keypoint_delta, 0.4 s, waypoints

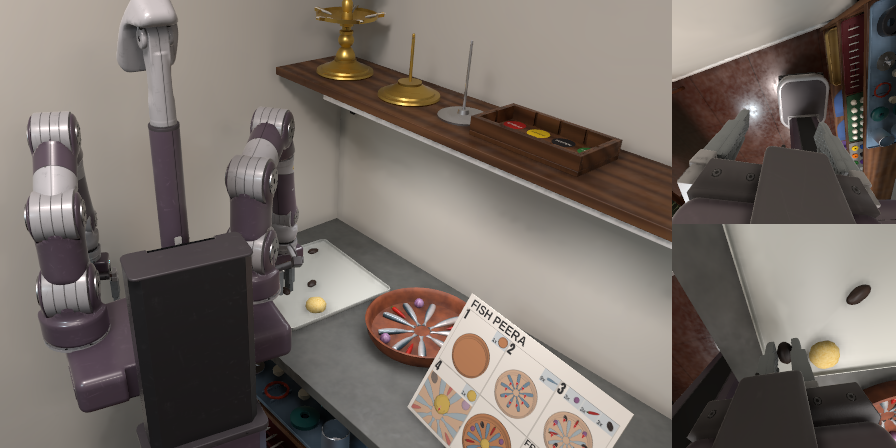R -110 1053 1548, 0 100 0, 80 0 59, 22. L -553 982 1364, 0 100 -1, 98 0 20, 94. Base. Camera 1118, 1 48 88, 100 -3 0

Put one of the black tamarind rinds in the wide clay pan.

R635478460515501492486501507 L501500499500499501500499501 B500500500
